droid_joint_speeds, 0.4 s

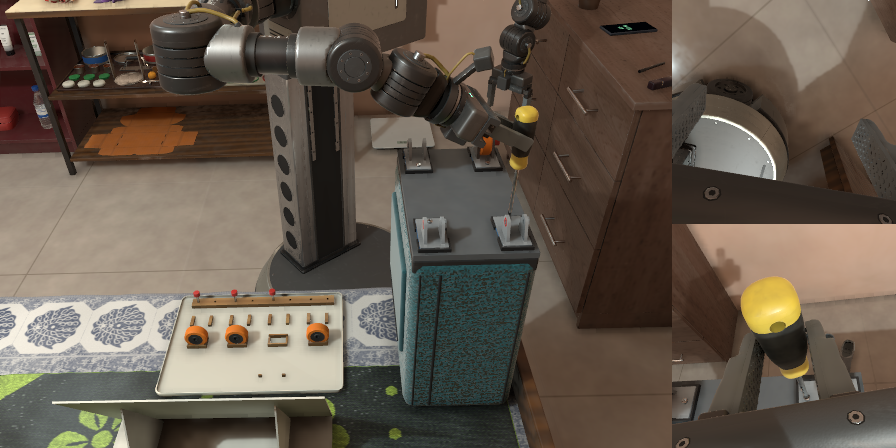R joints 98 45 -96 98 -28 9 -90, 655 -134 1051, 43 75 -50, 87 -49 2, 33. L joints 55 96 -123 122 -25 -26 11, 130 525 673, 0 -1 -100, 100 4 0, 110. Torso joints 673. Base. Camera 1153 -831 1521, -65 46 -61, 60 80 -4

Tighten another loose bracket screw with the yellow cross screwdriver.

[0.00, 0.02, 0.04, 0.27, -0.06, -0.56, 0.34, 1.00, 0.00, 0.00, 0.00, 0.00, 0.00, 0.00, 0.00, 0.00, 0.000, 0.000, 0.000, 0.000]
